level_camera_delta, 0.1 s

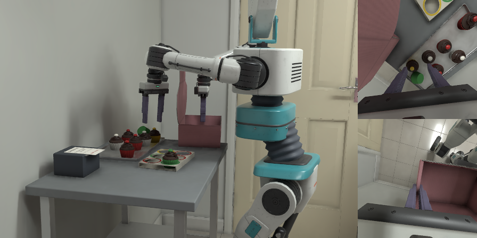R 121 338 1990, -1 100 0, -12 0 -99, 9. L -114 309 1785, -6 100 3, -76 -3 -65, 68. Base. Camera 418, 0 17 99, 100 -1 0

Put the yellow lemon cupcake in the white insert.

R500500500500500500498 L504507517498514496500 B500500500
